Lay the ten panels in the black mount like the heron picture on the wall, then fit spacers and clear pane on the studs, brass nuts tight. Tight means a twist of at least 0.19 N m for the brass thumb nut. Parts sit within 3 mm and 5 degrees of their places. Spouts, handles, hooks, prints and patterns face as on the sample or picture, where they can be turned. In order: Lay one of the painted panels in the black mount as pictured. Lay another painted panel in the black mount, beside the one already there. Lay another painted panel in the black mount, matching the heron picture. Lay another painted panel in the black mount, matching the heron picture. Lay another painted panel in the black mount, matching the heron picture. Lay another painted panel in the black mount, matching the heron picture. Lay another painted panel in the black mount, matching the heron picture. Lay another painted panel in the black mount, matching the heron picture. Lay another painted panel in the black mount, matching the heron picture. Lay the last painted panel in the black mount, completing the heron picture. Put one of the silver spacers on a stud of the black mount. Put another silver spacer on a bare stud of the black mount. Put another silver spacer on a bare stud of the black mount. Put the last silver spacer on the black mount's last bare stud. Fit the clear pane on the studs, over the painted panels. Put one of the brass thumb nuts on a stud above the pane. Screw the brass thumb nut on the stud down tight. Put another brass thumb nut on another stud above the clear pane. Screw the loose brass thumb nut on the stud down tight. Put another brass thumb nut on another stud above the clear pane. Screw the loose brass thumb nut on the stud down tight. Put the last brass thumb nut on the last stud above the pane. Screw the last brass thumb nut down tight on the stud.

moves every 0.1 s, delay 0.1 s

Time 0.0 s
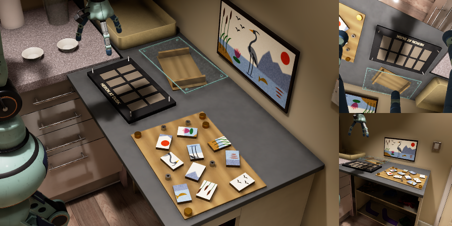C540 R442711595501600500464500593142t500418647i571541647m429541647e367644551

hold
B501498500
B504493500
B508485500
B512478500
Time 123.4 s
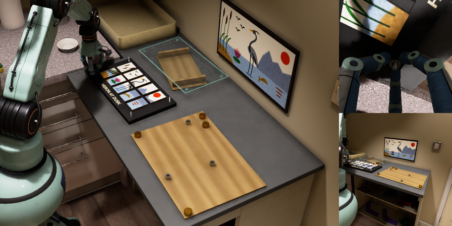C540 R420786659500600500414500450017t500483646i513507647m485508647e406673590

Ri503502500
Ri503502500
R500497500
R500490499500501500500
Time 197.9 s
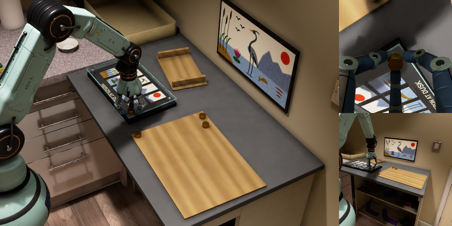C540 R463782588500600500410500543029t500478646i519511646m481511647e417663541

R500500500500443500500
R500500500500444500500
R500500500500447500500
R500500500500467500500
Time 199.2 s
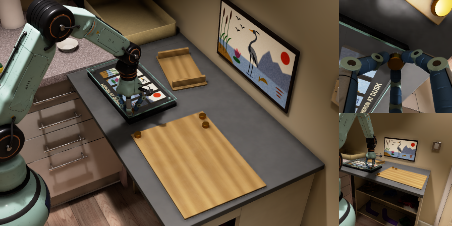C540 R463782588501600500407500463022t500481647i517509647m484510647e417663541

R500501500500551500500t500509495i486494493m513491493
R500500500500555500500i487494494
R500500500500556500500
R500500500499556500500i488494494
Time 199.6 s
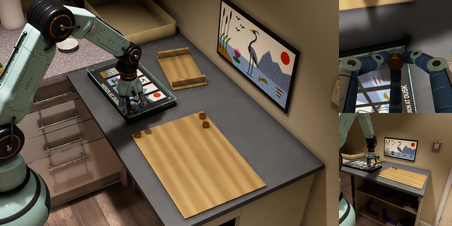C540 R463782588500600500407500537019t500482646i515508646m485509646e417663541

R500500500499557500500
R500500500500557500500
R500500500500556500500
R500500500499557500500
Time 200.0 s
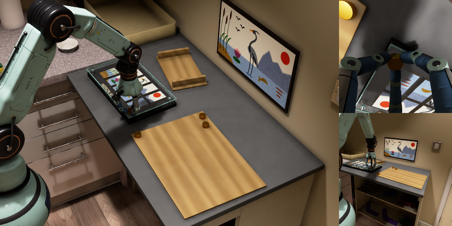C540 R463782588500600500467500594019t500482646i515508646m485509646e417664541

R500500500499556500500
R500500500500556499500
R500500500500557499500
R500500500500556500500
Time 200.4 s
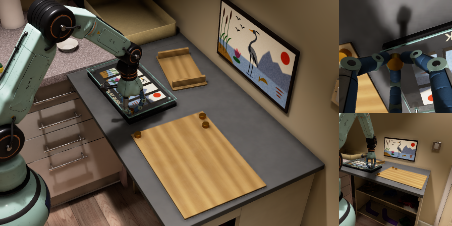C540 R463782588500600500549500587019t500482646i515508646m485509646e417664541

R500500500500556500500
R499500500500557500500
R499500500500557500500
R500500500499557500500
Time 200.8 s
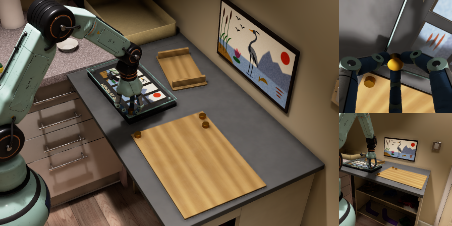C540 R463782588500600500598500521019t500482646i515509646m485509646e417664541

R500500500499557500500
R499500500500556500500
R499500500500556499500
R500500500500556500500
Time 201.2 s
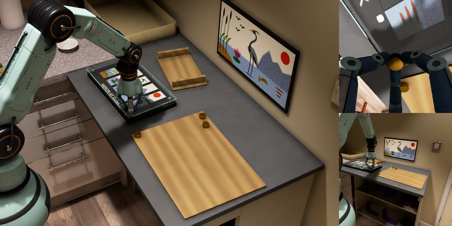C540 R463782588500600500580500440019t500482646i515508646m485509646e417664541

R500500500500556500500
R500500500500557500500
R499500501499556500500
R500500501499556500500
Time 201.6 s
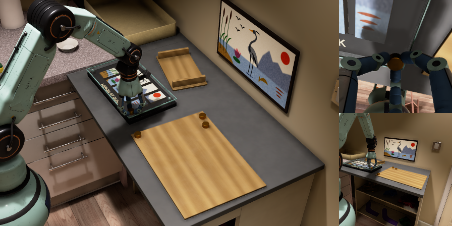C540 R463782588500600501507501400019t500482646i515508646m485509646e417664541

R500500500500552499500
R500500500500534499500
hold
hold
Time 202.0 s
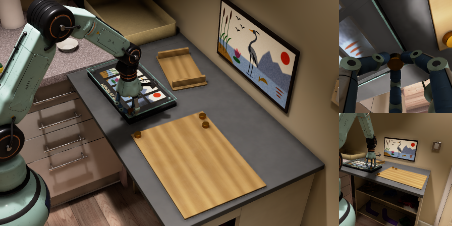C540 R463782588500600500449500414019t500482646i515508646m485509646e417664541

hold
R500500500500496500500t500504498i494497497m506496497
R500500500500491500500t500501500i499500500m501500500
R500500500500481500500t500498500i502501500m498501500
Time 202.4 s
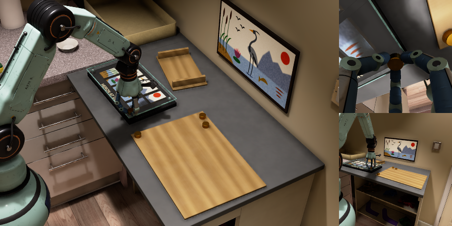C540 R463782588500600500452500412020t500482646i515509646m485509646e417664541

R500500501500471500500t500497500i502501500m498502500
R500500500500459500500
R500500500500449501500t500499500i501500500
R500500500500445501500t500501500
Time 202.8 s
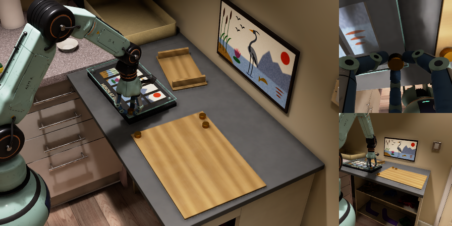C540 R463782588500600500502500400026t500479646i518510646m482510647e417664541

R500500500501443500500t500501500i501500500m499501500
R500500500501443500500
R500500500500444501500t500499500i501501500
R500500500500444501500t500498501m499500500
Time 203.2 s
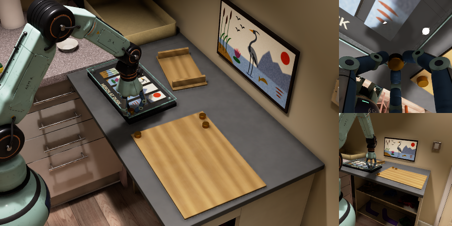C540 R463782588500600500576500435026t500480646i518510646m482511647e417664541

R500500500501444500500i501501500
R500500500501443500500
R500500500500443500500
R500500500500443500500
